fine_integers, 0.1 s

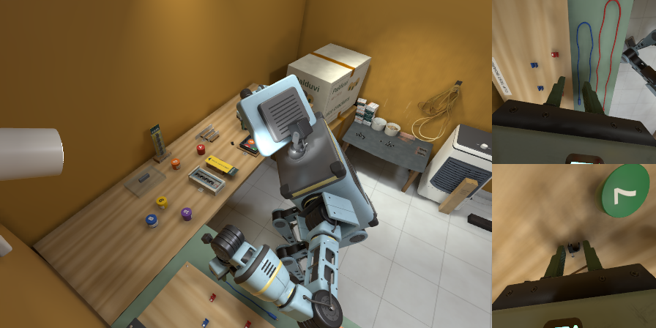R 334 -527 819, 1 0 -100, -88 -47 -1, 34. L 431 421 962, 1 0 -100, -79 -61 0, 34. Base. Camera 412 768 1827, -5 -70 -72, -100 4 3
33410,-52655,81872,-26916,16090,-60,3384,43141,42064,96221,-28181,13848,-79,3386,0,0,0

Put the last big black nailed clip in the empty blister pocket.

33413,-52656,81895,-26910,16087,-66,1884,43141,42062,96220,-28181,13847,-78,3386,13,-5,-1
